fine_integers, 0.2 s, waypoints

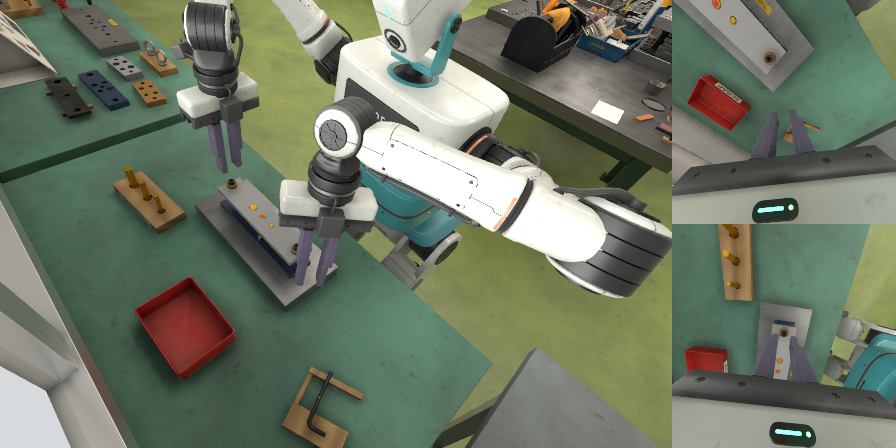R 405 -138 156, 0 0 -100, -100 -8 0, 21. L 426 169 153, 19 10 -98, -83 55 -11, 22. Base. Camera 631 392 647, -48 -44 -76, -77 63 12
40458,-13818,15615,23053,-21289,19,2148,42610,16877,15306,-13986,25666,-114,2190,0,0,0

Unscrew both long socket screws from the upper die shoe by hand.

40474,-13788,15669,23107,-21250,-1,2148,40892,13069,15461,-3030,30135,612,2189,39,23,5
